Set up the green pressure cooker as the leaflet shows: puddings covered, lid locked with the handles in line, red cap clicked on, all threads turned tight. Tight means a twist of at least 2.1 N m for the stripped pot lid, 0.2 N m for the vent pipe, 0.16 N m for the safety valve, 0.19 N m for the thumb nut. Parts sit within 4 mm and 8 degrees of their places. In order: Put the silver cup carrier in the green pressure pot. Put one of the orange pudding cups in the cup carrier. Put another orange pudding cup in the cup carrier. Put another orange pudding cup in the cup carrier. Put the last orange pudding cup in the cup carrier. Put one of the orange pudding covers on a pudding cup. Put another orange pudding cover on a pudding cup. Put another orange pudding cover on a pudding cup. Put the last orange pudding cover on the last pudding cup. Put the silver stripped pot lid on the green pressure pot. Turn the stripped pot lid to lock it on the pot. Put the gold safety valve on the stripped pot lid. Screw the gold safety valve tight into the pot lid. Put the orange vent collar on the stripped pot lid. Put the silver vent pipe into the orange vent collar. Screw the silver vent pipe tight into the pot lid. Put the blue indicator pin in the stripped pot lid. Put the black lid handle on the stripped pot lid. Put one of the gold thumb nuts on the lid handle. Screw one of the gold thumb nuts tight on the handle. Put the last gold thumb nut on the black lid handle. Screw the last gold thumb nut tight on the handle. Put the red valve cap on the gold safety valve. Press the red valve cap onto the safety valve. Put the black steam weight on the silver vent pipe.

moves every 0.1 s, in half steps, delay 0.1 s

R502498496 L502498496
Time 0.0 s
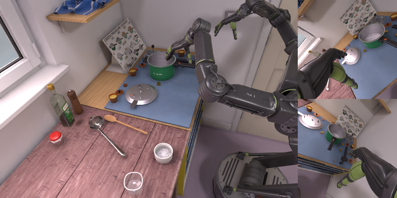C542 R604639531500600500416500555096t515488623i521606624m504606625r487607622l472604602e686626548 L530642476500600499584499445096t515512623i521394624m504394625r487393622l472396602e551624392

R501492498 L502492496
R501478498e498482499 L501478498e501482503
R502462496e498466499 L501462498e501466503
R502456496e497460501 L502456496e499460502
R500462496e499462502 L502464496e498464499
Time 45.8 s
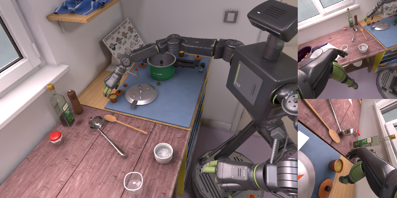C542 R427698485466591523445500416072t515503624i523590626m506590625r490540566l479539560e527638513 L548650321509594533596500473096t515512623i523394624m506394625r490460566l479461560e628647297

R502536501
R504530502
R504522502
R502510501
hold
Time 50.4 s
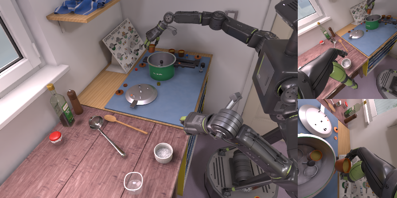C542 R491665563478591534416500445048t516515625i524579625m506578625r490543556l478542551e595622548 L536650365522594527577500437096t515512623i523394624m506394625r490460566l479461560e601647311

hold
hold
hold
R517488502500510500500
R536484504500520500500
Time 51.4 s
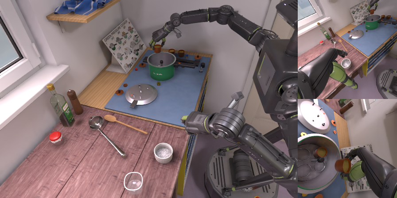C542 R503668565486591538406500465048t515515624i524579625m506578625r490543556l478542551e607618556 L537650366522594527577500437096t515512623i523394624m506394625r490460566l479461560e601647311

Rt500512498i499494499
hold
hold
R504496500
hold
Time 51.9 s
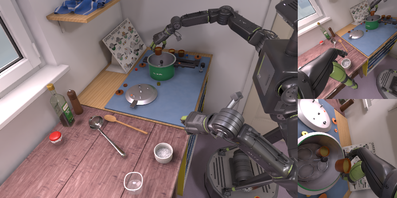C542 R503672565487592538406500467048t515515624i523578625m506578625r490543556l478542551e607619557 L537650366522594527577500437096t515512623i523394624m506394625r490460566l479461560e601647311

R502504501500502500500
R502518501
R503534499
R504546500
R504556500
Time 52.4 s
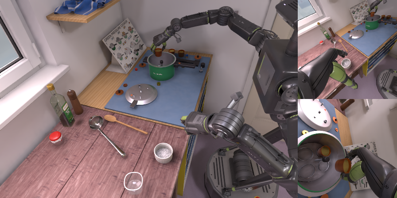C542 R503675565487592538405500468048t515515624i523578625m506578625r490543556l478542551e607620557 L537650365522594527577500437096t515512623i523394624m506394625r490460566l479461560e601647311

R502566501
R502568501
R503562499
R503552499
R503544499
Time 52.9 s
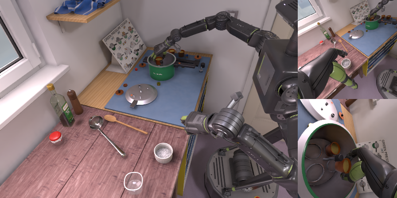C542 R503692565487592538405500468048t515515624i523578625m506578625r490543556l478542551e605628557 L537650366522594527577500437096t515512623i523394624m506394625r490460566l479461560e601647311

R503534499
R503524499
R503514499
hold
hold
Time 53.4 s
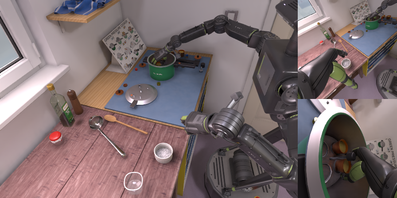C542 R503703565487592538405500468048t515515624i523578625m506578625r490543556l478542551e603632556 L537650366522594527577500437096t515512623i523394624m506394625r490460566l479461560e601647311

Rt501509499i500496499m500496499
R502496501t500503500i500499500m500498500
Rt500499500i500501500m500501500
R502494501t500497500i500503500m500503500
R503492499t500497500i500503500m500503500
R503486499
R503466499m500502500r500499502l500499501
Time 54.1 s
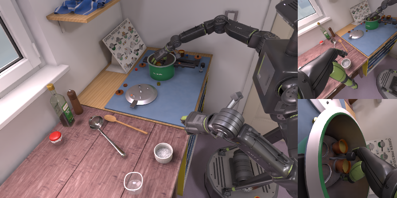C542 R503702565487592538405500468053t515513624i524581625m506580625r490543556l478542551e603632556 L537650366522594527577500437096t515512623i523394624m506394625r490460566l479461560e601647311

R502440501r500499504l500498504
R504420502500502500500l501498506
R509412504500506500500r500499506l500500504
R522414520500520500500r500500504l500500502
R536426536500538500500r500500503l500500502
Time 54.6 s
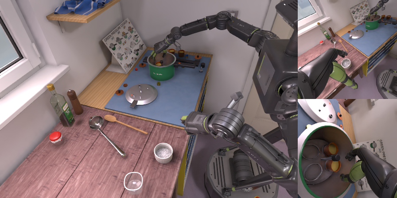C542 R504686565488592538405500470056t515511624i524582625m506582625r490541561l478540556e607626558 L537650366522594527577500437096t515512623i523394624m506394625r490460566l479461560e601647311

R551458554500554500500r500500502
R561488566502566501500r500500502
R565508572503572499500l501500502e517508511
R565518572501572498500r500499501e509520509
R565526572500572500500r500499501e500516504
